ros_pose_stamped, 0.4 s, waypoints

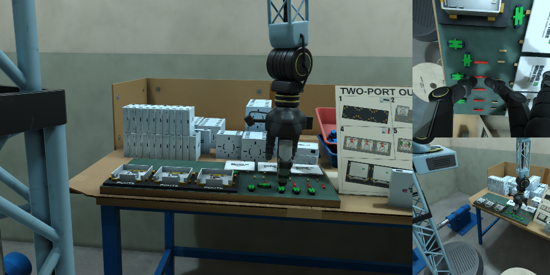R 635 -165 48, 0 1 -100, 93 36 0, 15, tips 0 -21 176, 30 125 157, 0 17 178, -30 125 156. Base. Camera -257 -421 339, 86 46 -21, 47 -88 1
pose: {position: {x: 0.6353, y: -0.1645, z: 0.0478}, orientation: {x: -0.566, y: -0.824, z: -0.003, w: 0.002}}
gripper: {position: 0.0146}
thumb: {thumb_x: 0.0000, thumb_y: -0.0207, thumb_z: 0.1756}
index: {index_x: 0.0303, index_y: 0.1249, index_z: 0.1567}
middle: {middle_x: 0.0000, middle_y: 0.0171, middle_z: 0.1783}
ring: {ring_x: -0.0303, ring_y: 0.1252, ring_z: 0.1564}
base: {forward: 0.0000, left: 0.0000, turn_left: 0.000}

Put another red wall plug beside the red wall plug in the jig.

pose: {position: {x: 0.6354, y: -0.1648, z: 0.0475}, orientation: {x: -0.566, y: -0.824, z: -0.003, w: 0.002}}
gripper: {position: 0.0000}
thumb: {thumb_x: 0.0000, thumb_y: -0.0143, thumb_z: 0.1756}
index: {index_x: 0.0303, index_y: 0.1256, index_z: 0.1567}
middle: {middle_x: 0.0000, middle_y: 0.0086, middle_z: 0.1783}
